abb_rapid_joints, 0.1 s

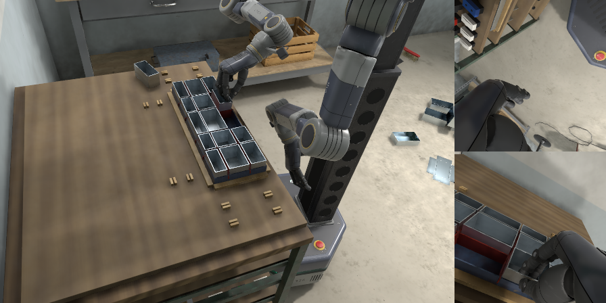R joints 33 42 -120 121 -16 -87 94, 341 26 951, 22 22 -95, 96 10 24, 0, tips 16 40 124, 24 51 126, 7 52 125, -10 43 56, -22 42 51. L joints 45 25 -138 79 38 -98 92, 59 153 718, -85 30 -43, -52 -52 68, 96, tips 15 12 123, 21 -106 124, 4 -106 125, -13 -107 122, -28 -104 102. Torso joints 667. Base. Camera 555 874 1576, -18 -69 -70, -98 20 6
T_ROB_R: MoveAbsJ [32.6,41.6,-119.6,121.3,-16.2,-87.4,94.1], vmax, fine, tool0;
T_ROB_R: g_MoveTo 0.0;
T_ROB_R: Set_thumb [15.7,39.6,124.2];
T_ROB_R: Set_index [23.9,51.0,125.5];
T_ROB_R: Set_middle [7.0,51.8,124.7];
T_ROB_R: Set_ring [-9.8,42.8,56.1];
T_ROB_R: Set_little [-22.1,42.1,51.0];
T_ROB_L: MoveAbsJ [44.5,24.5,-138.5,78.8,38.5,-97.8,91.9], vmax, fine, tool0;
T_ROB_L: g_MoveTo 96.0;
T_ROB_L: Set_thumb [15.1,12.0,123.1];
T_ROB_L: Set_index [21.1,-105.7,124.2];
T_ROB_L: Set_middle [4.0,-106.2,125.3];
T_ROB_L: Set_ring [-12.5,-106.9,121.6];
T_ROB_L: Set_little [-28.1,-104.4,102.2];
Set_torso [666.6];
Set_base [0.0,0.0,0.0];

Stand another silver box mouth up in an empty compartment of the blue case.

T_ROB_R: MoveAbsJ [33.8,42.2,-118.0,120.0,-11.6,-84.5,93.4], vmax, fine, tool0;
T_ROB_R: Set_thumb [18.1,53.7,119.1];
T_ROB_R: Set_index [21.8,43.8,122.6];
T_ROB_R: Set_middle [5.5,45.7,122.1];
T_ROB_R: Set_ring [-9.9,42.1,56.0];
T_ROB_R: Set_little [-21.4,41.3,51.6];
T_ROB_L: MoveAbsJ [44.5,24.5,-138.5,78.7,38.4,-97.7,91.9], vmax, fine, tool0;
Set_base [0.0,-0.1,0.0];
